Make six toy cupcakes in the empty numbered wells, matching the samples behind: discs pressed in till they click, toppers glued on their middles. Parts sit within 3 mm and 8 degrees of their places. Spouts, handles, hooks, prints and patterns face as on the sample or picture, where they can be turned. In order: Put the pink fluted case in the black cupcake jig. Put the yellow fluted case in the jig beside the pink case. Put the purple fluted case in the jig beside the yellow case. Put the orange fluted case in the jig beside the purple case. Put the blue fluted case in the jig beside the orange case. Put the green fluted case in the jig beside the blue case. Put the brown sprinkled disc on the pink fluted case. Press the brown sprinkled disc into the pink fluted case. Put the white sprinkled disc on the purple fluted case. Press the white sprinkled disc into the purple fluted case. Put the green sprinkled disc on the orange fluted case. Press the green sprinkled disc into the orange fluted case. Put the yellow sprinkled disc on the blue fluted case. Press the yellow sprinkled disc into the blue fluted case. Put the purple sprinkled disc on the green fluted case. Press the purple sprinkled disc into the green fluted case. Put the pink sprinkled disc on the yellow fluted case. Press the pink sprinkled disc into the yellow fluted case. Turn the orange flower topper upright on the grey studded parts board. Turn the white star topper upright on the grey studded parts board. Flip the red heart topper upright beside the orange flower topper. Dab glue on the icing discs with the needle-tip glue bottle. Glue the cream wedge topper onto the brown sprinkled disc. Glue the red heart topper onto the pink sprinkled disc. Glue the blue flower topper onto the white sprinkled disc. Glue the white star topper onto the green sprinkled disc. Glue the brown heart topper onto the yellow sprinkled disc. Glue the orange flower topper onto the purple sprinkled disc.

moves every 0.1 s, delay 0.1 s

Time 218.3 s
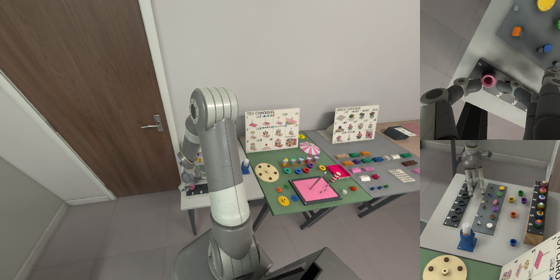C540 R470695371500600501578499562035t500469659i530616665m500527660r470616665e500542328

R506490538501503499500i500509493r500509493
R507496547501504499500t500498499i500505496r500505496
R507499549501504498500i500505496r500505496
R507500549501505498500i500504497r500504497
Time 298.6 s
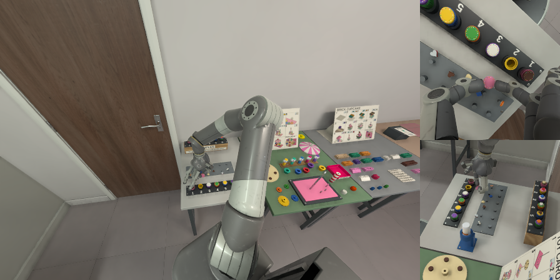C540 R484693381511598486427499431019t500476658i530618663m500518660r470615664e534558345

R492503468489492487500
R493506475492494490500
R495508484494496493500
R499506492
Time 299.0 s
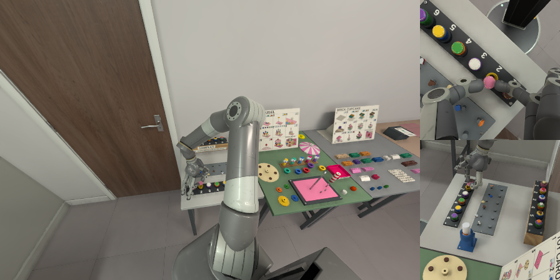C540 R482695370527593476434500425019t500476658i530618663m500518660r470615664e524561350

hold
hold
hold
R500504500
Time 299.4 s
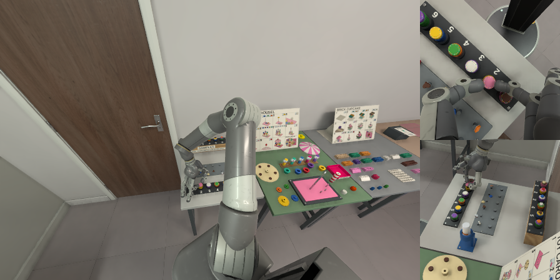C540 R482695370528593475434500425019t500476658i530618663m500518660r470615664e523561351

R500508500
R500508500
R499505500
R499502500
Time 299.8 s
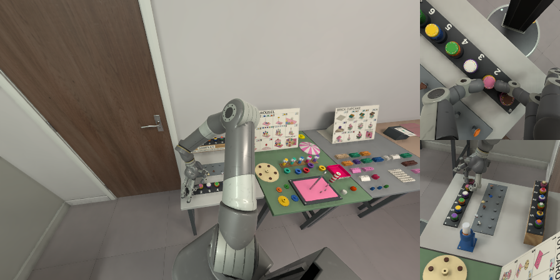C540 R482698370528593475434500425018t500476658i530618663m500518660r470615664e522563352

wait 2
R500502500m500499500
Rt500500501i500501500m500499500
R500501500t500498500m500502500
R500500499t500497500m500503500
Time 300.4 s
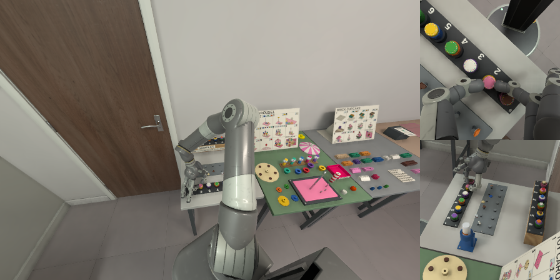C540 R482698370528593475434500425019t500476658i530618663m500519660r470615664e522563352

R500499499503500503500t500496500i500500501
R501497499506500507500t500497500i500498502m500502500
R502496499508500509500t500499500i500502499m500503500r500503498
R501496499509500511500t500501500i500504497r500506496
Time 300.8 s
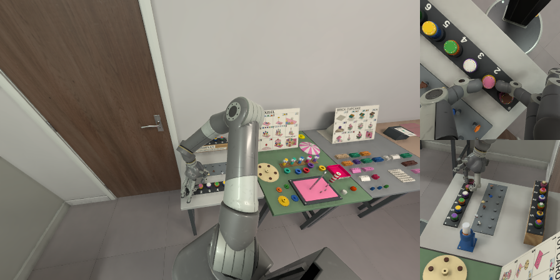C540 R482697370520596483434500425025t500473657i530618663m500521660r470616664e527559348

R501496499509500511500i500506495r500507495
R502495499509500511500i500505496r500505496e522486480
R501496499509500510500r500503497
R501497499507500508500i500502498
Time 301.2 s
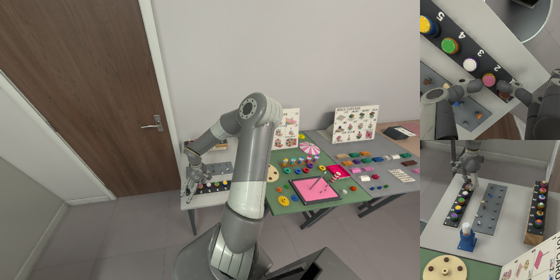C540 R482696369503600498434500425025t500474657i530623658m500523660r470623658e535552339

R500499499504500505500
R500500500
hold
hold
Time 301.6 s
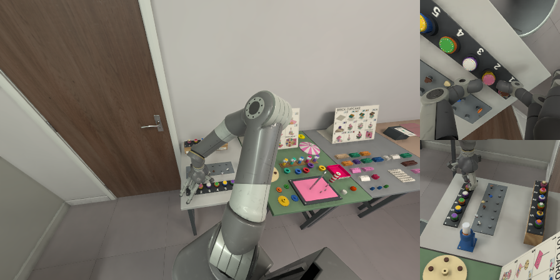C540 R482695369500600500434500425025t500474657i530624657m500523660r470624657e537551337

R501501500t500504500m500496500
R501503500t500505500m500495500
hold
R500502501t500504500m500495500
R500502500m500495500
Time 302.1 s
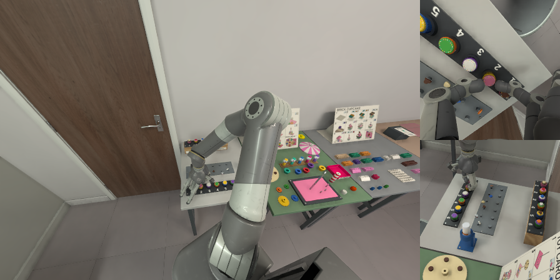C540 R482696370500600500434500425017t500479657i530624657m500519660r470624657e537551338

R500503500t500503500
R500507500t500503500
R500511500t500499500
R500514499t500499500i500497503m500499500r500497503
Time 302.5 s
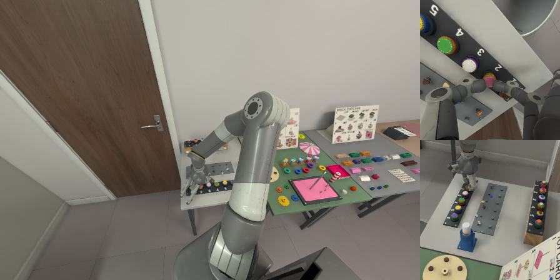C540 R482698370500600500434500425009t500482656i530624657m500514658r470624657e536552339

R500517499i500495504r500495505
R500517500i500495504r500493505
R501517500r500496503
R501517500i500496503r500498501
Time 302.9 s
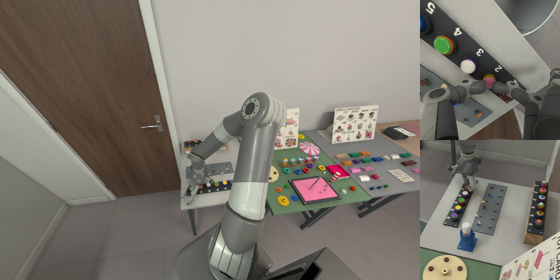C540 R481699370500600501434501425010t500481653i530619661m500514654r470618662e535553341

R501515500r500498501
R501507500
R501499499
R501498499
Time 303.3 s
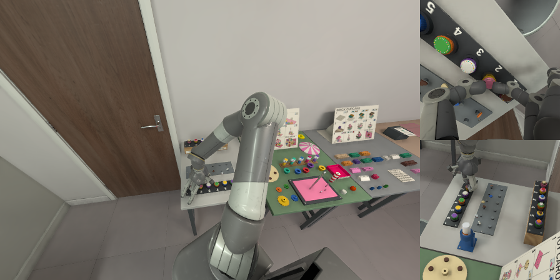C540 R482699370500600501434500425009t500481654i530616664m500514656r470616664e536552339

Rr500500501
R500501500
Rm500500501
R500500500
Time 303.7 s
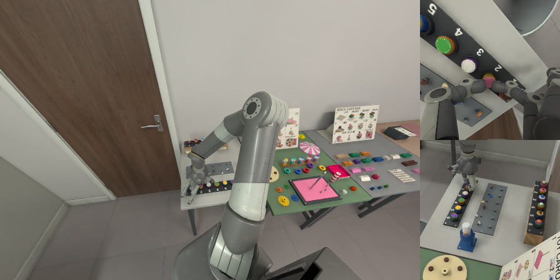C540 R482698370500600500434500425008t500481656i530616664m500513658r470616664e536552339

R500493501499501500500t500498501i500502499m500503501r500502498
R499485503500503500500t500494502i500506496m500509501r500506495
R495483507500509500500t500492501i500508494m500512501r500509493
R491486511500515500500t500493501m500510501e497498498
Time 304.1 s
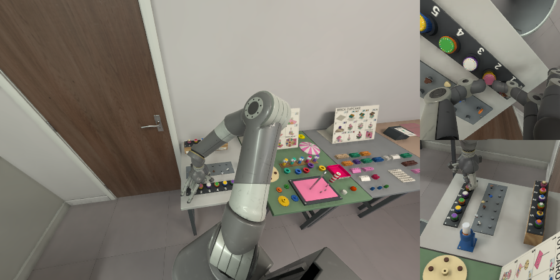C540 R481693371500600500429500429019t500477657i530621660m500520659r470621660e536549336

R490493513500517500500e495502503
R491497512500518500500i500502498r500501499e493502505
R494499507500522500500r500502498
R498500503500526500500
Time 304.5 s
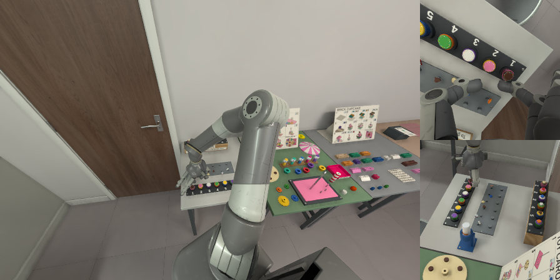C540 R477691376500600500414500449029t500473658i530624657m500525660r470623659e533550337

R500500500500532500500
R501499500500538500500
R500500500500540500500r500503497
R500500500500541500500e489495496
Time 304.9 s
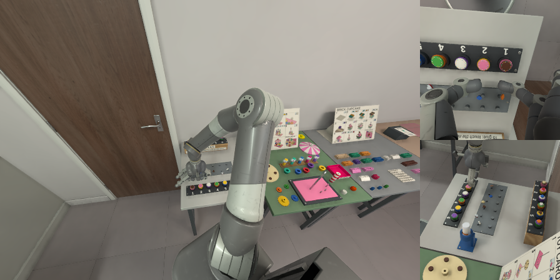C540 R477691376500600500400500499030t500472658i530625657m500525660r470623659e528547335

R500500500500541500500
R500500500500540500500
R500500499500535500500
R499500502500530500500
